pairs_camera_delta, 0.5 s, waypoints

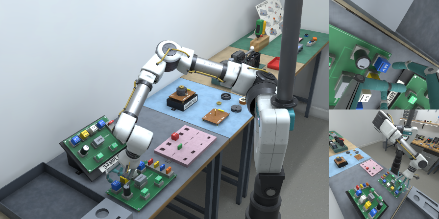R -189 283 1543, -36 62 70, -72 -66 21, 50, tips 0 41 169, 23 13 199, -23 13 199. Base. Camera 1118, -2 -86 -52

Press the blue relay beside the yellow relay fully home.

position x=+0 y=+23 z=+13 rotation rx=-0.3 ry=+0.2 rz=+0.6 grip=+1 thumb thumb_x=+0 thumb_y=+0 thumb_z=+0 index index_x=+1 index_y=+1 index_z=+1 middle middle_x=-1 middle_y=+1 middle_z=+1 | base forward=+0 left=+0 turn_left=+0.0
